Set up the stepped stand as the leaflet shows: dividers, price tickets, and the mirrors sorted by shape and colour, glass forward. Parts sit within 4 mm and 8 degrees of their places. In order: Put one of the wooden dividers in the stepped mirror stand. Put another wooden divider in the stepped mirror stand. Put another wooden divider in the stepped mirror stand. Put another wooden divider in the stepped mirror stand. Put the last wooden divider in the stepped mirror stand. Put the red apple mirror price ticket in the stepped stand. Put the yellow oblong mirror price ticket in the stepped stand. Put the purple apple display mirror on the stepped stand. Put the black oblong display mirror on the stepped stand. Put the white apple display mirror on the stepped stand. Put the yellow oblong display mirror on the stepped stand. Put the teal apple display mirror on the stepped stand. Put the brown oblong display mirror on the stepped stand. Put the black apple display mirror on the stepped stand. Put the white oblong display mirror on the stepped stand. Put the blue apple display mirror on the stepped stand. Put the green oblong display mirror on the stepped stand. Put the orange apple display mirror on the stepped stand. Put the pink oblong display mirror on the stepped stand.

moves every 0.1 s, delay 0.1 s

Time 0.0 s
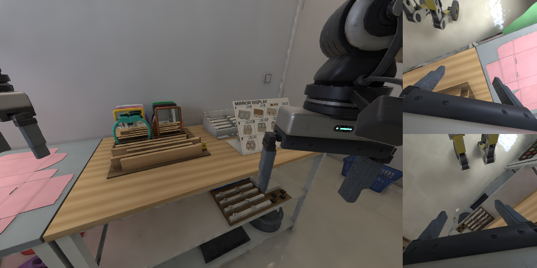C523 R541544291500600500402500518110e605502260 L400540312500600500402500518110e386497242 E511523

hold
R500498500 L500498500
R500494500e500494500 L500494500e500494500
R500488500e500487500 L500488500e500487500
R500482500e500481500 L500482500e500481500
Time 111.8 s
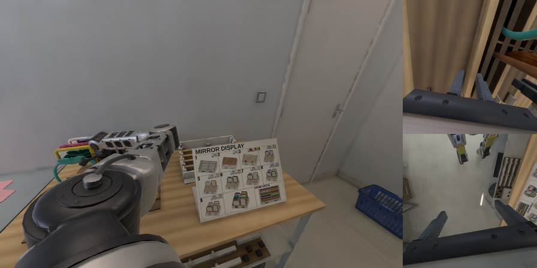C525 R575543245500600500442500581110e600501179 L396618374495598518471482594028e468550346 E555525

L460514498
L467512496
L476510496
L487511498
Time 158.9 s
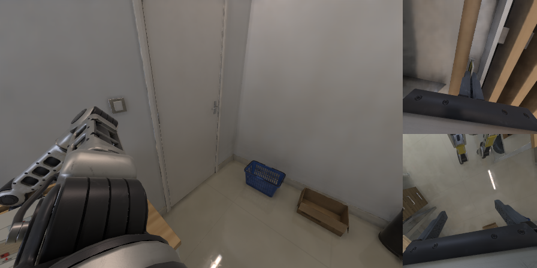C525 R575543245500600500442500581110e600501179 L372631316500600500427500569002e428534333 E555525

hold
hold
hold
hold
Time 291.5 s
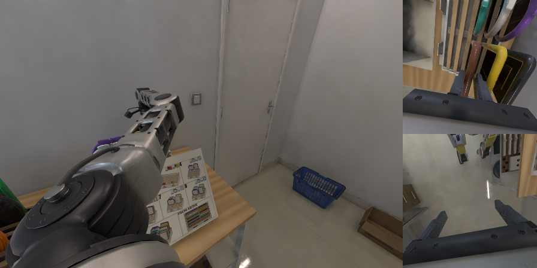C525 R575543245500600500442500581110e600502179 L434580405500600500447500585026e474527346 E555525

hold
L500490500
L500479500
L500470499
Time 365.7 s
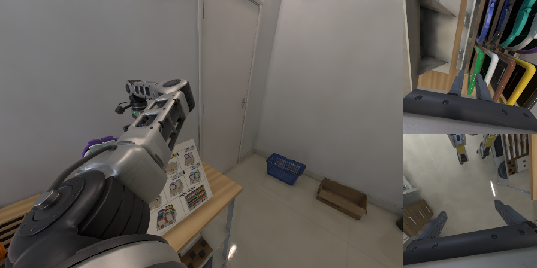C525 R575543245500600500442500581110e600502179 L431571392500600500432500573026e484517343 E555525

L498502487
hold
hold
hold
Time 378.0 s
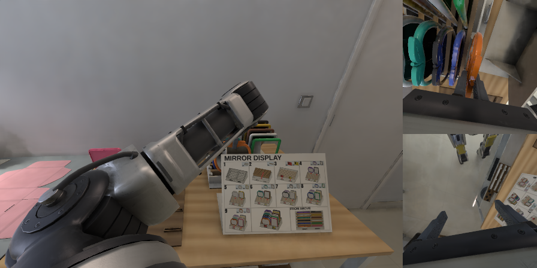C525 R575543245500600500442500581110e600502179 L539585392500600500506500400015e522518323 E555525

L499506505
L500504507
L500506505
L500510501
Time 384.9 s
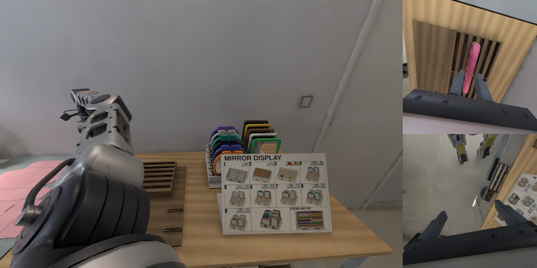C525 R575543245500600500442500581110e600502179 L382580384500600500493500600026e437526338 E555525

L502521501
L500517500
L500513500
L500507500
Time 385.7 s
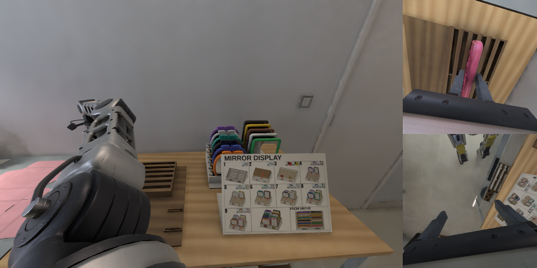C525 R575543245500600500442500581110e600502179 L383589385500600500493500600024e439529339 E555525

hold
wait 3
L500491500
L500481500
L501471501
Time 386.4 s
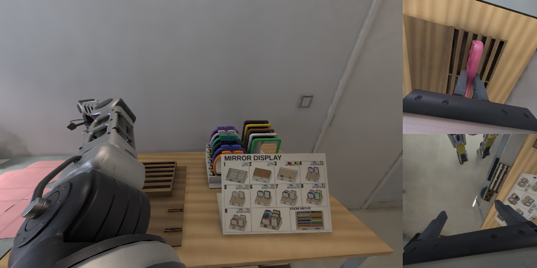C525 R575543245500600500442500581110e600502179 L383588385500600499493501600015e439529339 E555525

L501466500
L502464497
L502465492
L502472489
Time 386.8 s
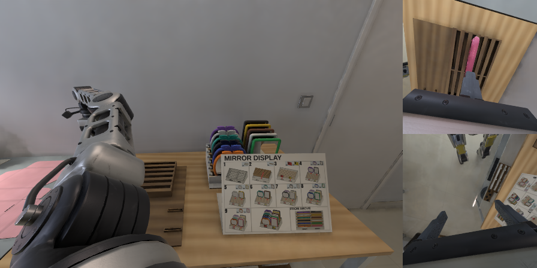C525 R575543245500600500442500581110e600502179 L384574384500600500493500600000e439525338 E555525

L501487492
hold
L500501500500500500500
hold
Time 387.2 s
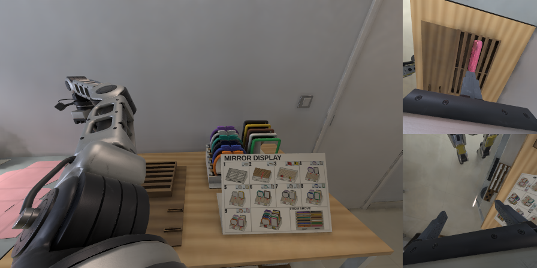C525 R575543245500600500442500581110e600502179 L384567381500600500493500600000e442521339 E555525

hold
L495506500500500500526
L489512501
L487514501
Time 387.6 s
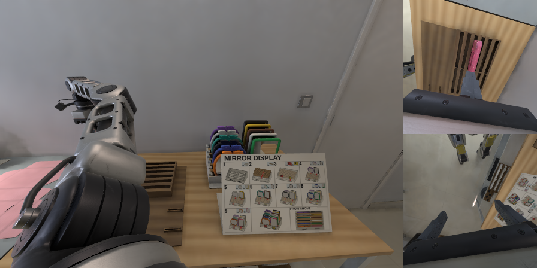C525 R575543245500600500442500581110e600502179 L384568381500600500493500600000e441521339 E555525

L490511501
L495506500
hold
hold
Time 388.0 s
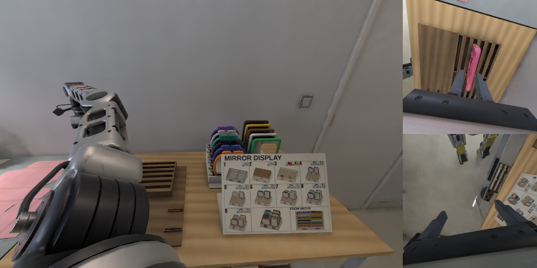C525 R575543245500600500442500581110e600502179 L380573382500600500493500600026e436525337 E555525

hold
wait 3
L504508503
L508516506
L509521508
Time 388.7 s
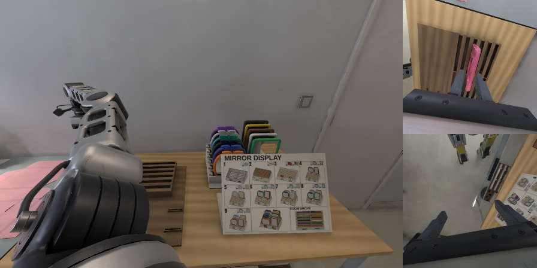C525 R575543245500600500442500581110e600502179 L380574382500600500493500600026e436525337 E555525

L509523507
L506523504
L502520501
L500517500
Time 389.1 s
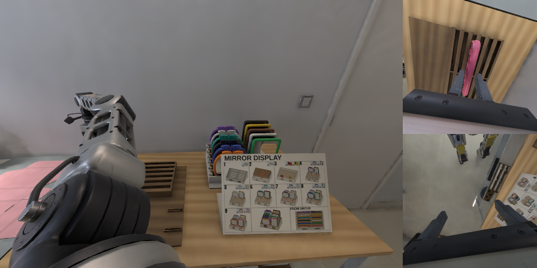C525 R575543245500600500442500581110e600502179 L384583385500600500493500600026e440527339 E555525

L500514500
L500508500
hold
hold
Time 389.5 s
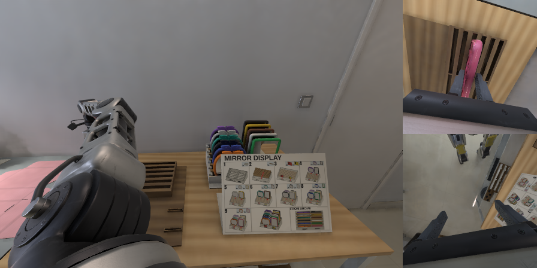C525 R575543245500600500442500581110e600502179 L384589385500600500493500600026e440529340 E555525

L500499499500500500474
hold
hold
L500500501
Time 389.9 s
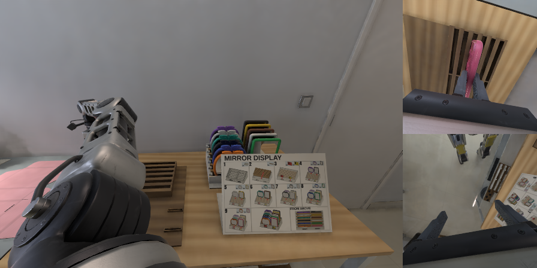C525 R575543245500600500442500581110e600502179 L384589385500600500493500600015e440529340 E555525

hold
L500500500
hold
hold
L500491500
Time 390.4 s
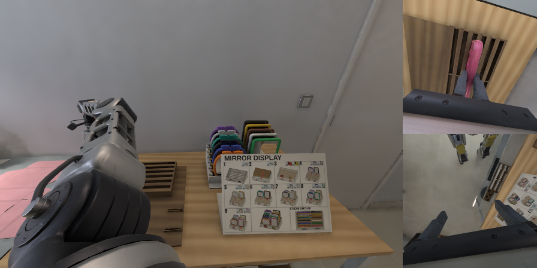C525 R575543245500600500442500581110e600502179 L384589385500600500493500600015e440529340 E555525

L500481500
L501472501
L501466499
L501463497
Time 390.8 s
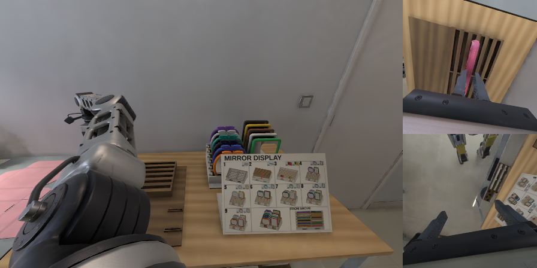C525 R575543245500600500442500581110e600502179 L384580385500600500493500600017e440527339 E555525

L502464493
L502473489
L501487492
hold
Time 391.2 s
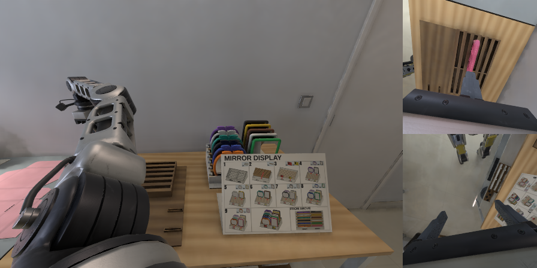C525 R575543245500600500442500581110e600502179 L384567382500600500493500600000e441521339 E555525

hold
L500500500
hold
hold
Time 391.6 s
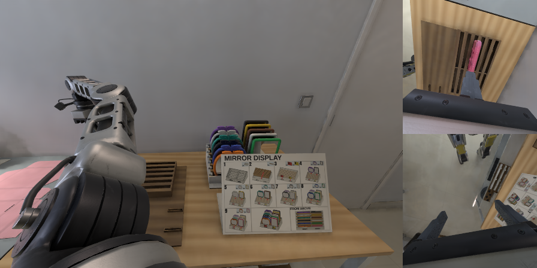C525 R575543245500600500442500581110e600502179 L384567381500600500493500600000e442520339 E555525

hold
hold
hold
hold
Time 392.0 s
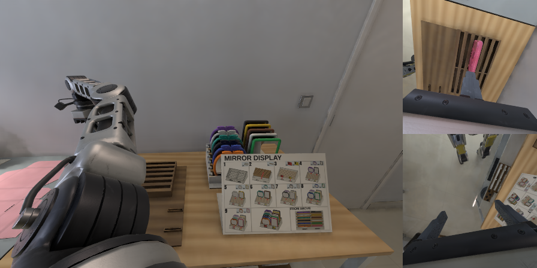C525 R575543245500600500442500581110e600502179 L384567381500600500493500600000e442520339 E555525

hold
hold
L494507501500500500526
L488514501
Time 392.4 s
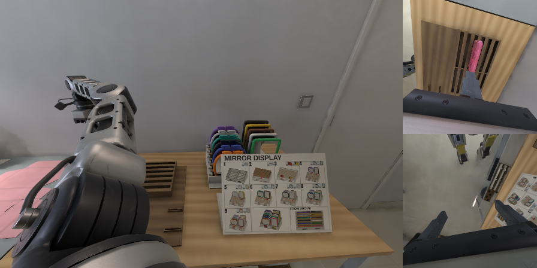C525 R575543245500600500442500581110e600502179 L384567381500600500493500600002e442520339 E555525

L487515501
L490511501
L495506501
hold
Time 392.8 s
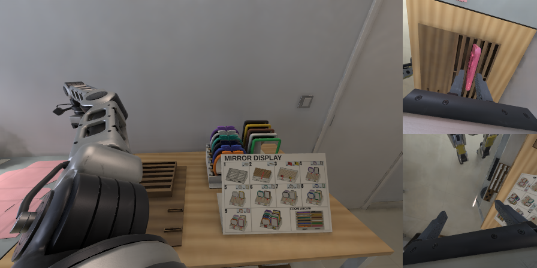C525 R575543245500600500442500581110e600502179 L380572382500600500493500600026e436524337 E555525

L500500500
hold
hold
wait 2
L504507503
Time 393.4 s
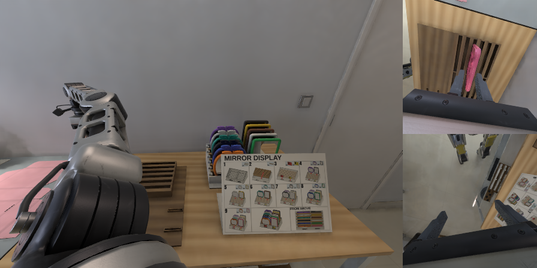C525 R575543245500600500442500581110e600502179 L379573382500600500493500600026e435525337 E555525

L508516506
L510522508
L509523507
L505522504
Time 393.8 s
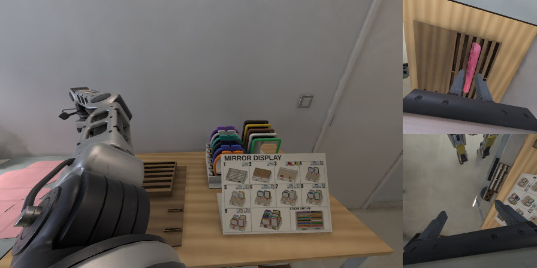C525 R575543245500600500442500581110e600502179 L382578384500600500493500600026e438526338 E555525

L502520501
L500517500
L500513500
L500508500
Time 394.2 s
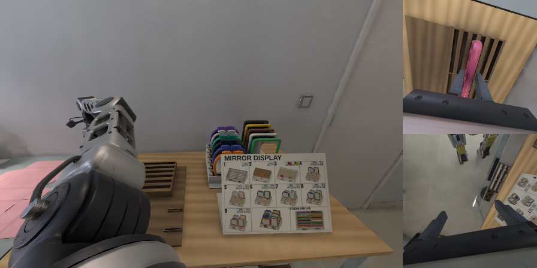C525 R575543245500600500442500581110e600502179 L383587385500600500493500600026e439529339 E555525

hold
hold
L500499500500500500474
hold
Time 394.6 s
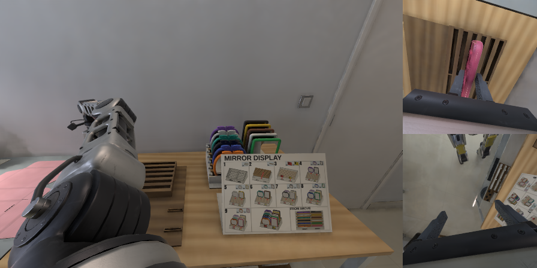C525 R575543245500600500442500581110e600502179 L383589385500600500493500600026e439529339 E555525

hold
hold
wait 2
L500496500
L500493500
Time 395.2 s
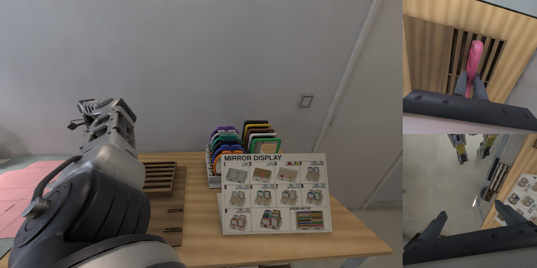C525 R575543245500600500442500581110e600502179 L383589385500600500493500600015e439529339 E555525

L501491500
L500490500
L500486500
L500481500
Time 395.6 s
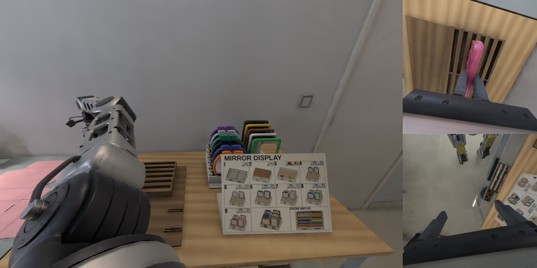C525 R575543245500600500442500581110e600502179 L383585385500600500493500600015e439528339 E555525

L500472500
L501467497
L502473490
L502483482
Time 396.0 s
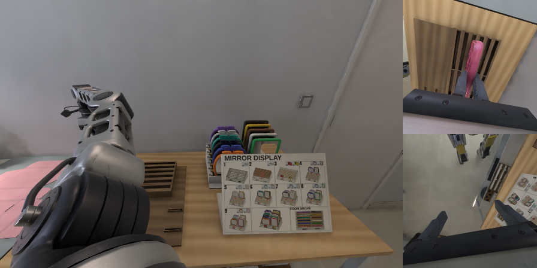C525 R575543245500600500442500581110e600502179 L384573384500600500493500600015e439525338 E555525

L501492478
L500497479
L500500486
hold
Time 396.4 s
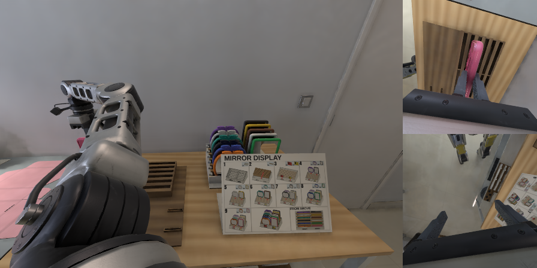C525 R575543245500600500442500581110e600502179 L384570376500600500493500600015e447519340 E555525

hold
hold
B500500499
B502500492
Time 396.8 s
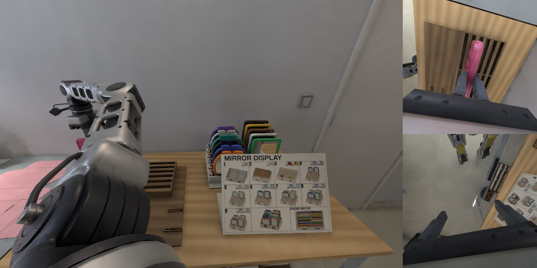C525 R575543245500600500442500581110e600502179 L384570375500600500493500600015e447519341 E555525

B505500478
L502499501 B508500462
B511499449
R501500499 L502499501 B514499439
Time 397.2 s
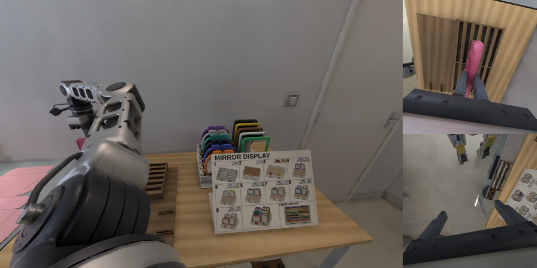C525 R575543245500600500442500581110e601502181 L384570375500600500493500600015e445519339 E555525

B516499432
B516499428
L501499500 B516499429
R500500499 B515499434
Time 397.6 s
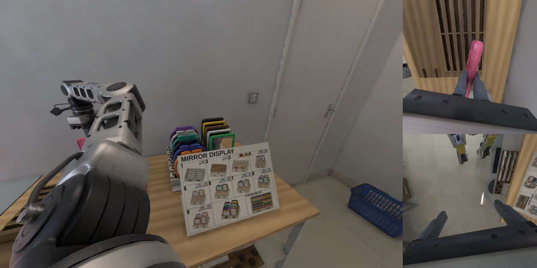C525 R575543245500600500442500581110e601502181 L385570375500600500493500600015e444519339 E555525

B513499442
B510500453
L499500499 B507500467
R499500500 L498500499 B504500483
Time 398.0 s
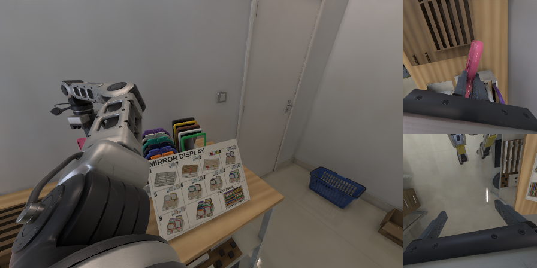C525 R575543245500600500441500581110e600502180 L385570375500600500493500600015e446519340 E555525

L498500499
R499500501 L498500499
hold
hold
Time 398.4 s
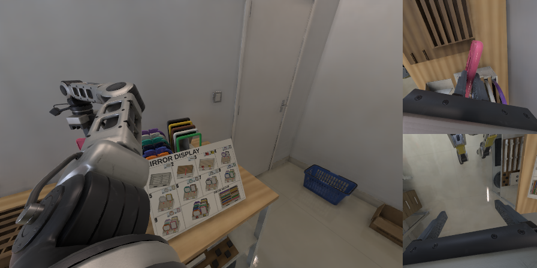C525 R575543245500600500441500581110e600502179 L384570375500600500493500600015e448519341 E555525

hold
L507490499500503500500
L514479499500507500500
L523467499500511500500
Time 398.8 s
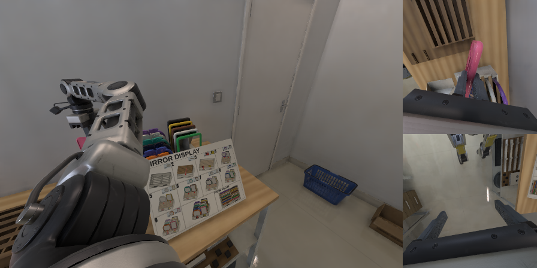C525 R575543245500600500442500581110e601502179 L386568375500600500496500600015e449518341 E555525

L529460498500514500500
L532455498500517500500
L534455498500520500500
L537458498500523500500
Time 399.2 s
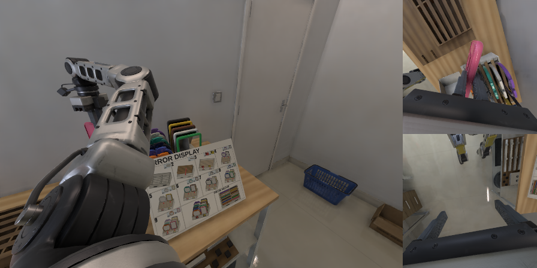C525 R575543245500600500442500581110e600502179 L398551375500600500519500598015e459510340 E555525

L541462499500527500500e531475489
L545466499499531500500e532473485
L547469500500535500500
L547474501500536500500
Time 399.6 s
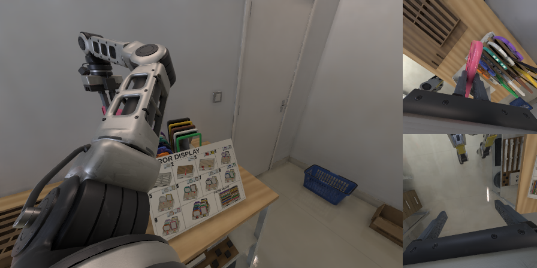C525 R575543245500600500442500581110e600502179 L416535374500600500558500582015e472499336 E555525

L547478503500537499500e527482482
L546484505500537500500e523481480
L545488507500537500500e522486482
L544491509500537500500
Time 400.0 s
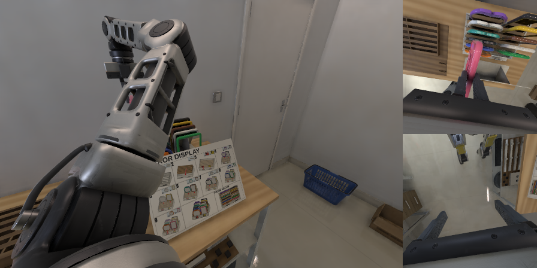C525 R575543245500600500442500581110e600502179 L436526376500600500592500539015e485491328 E555525

L544492511500537499500
L543493513500537499500
L543494515500537500500
L544497519500537500500
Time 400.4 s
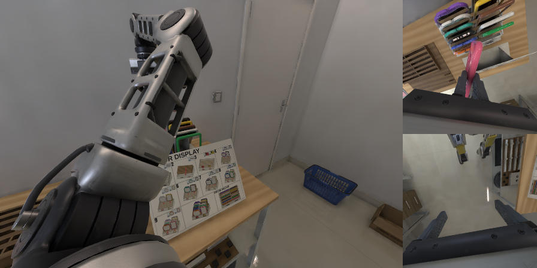C525 R575543245500600500442500581110e600502179 L455523381500600500599500485015e492489324 E555525

L544500523500536500500
L539508525500533499500
L535517525500529499500
L531529525500525499500
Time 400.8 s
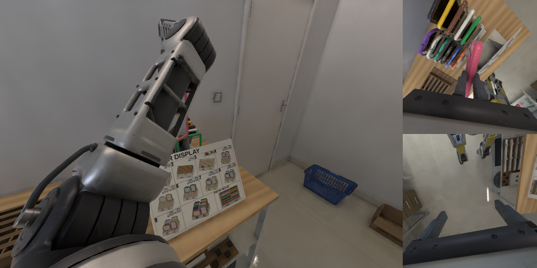C525 R575543245500600500442500581110e600502179 L473525391500600499578500438015e494492325 E555525

L528538525501521500500
L521546521501516500500
L516550516500512500500
L511552512500508499500
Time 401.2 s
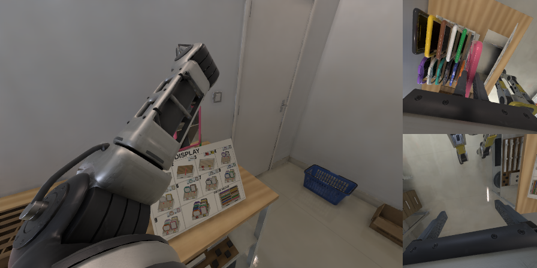C525 R575543245500600500442500581110e600502179 L484543401499600500557500418015e496500331 E555525

L507552509500505499500
L504547505500503500500
L503540502
L502529501500501500500
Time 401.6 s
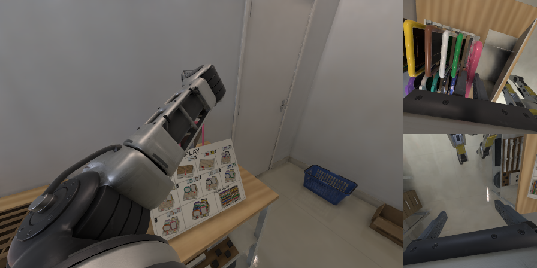C525 R575543245500600500442500581110e600502179 L486564404500600500551500414015e501510334 E555525

L501519501
L500509501
hold
hold
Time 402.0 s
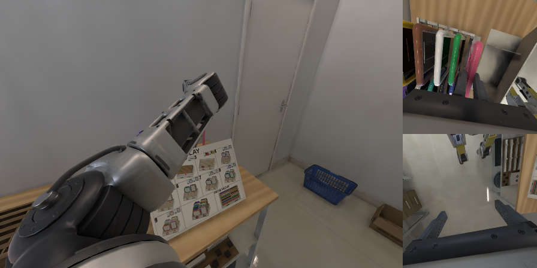C525 R575543245500600500442500581110e600502179 L487571405500600500550500414015e503514335 E555525

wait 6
L499499499
hold
hold
hold
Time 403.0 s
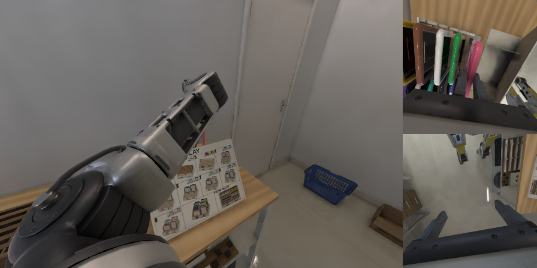C525 R575543245500600500442500581110e600502179 L487571405500600500550500414015e503513335 E555525

L500505502
L501509504
L500511504
L499509503
L497506504
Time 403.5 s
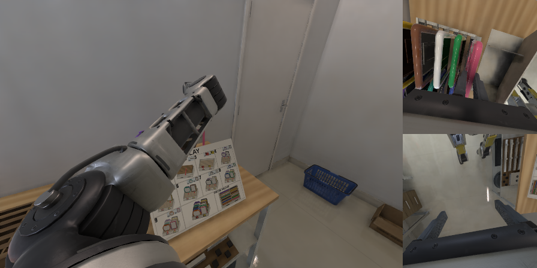C525 R575543245500600500442500581110e600502179 L487574406500600500550500414015e503515336 E555525

L497504506
L498506504
L499510501501500501500
L500515499501500501500
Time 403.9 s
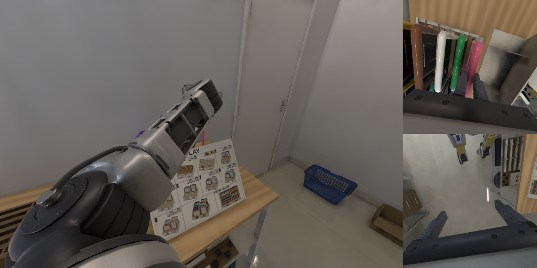C525 R575543245500600500442500581110e600502179 L486577408500600499550499414015e501518338 E555525

L501518499
L501519499
L500517499
L500513499
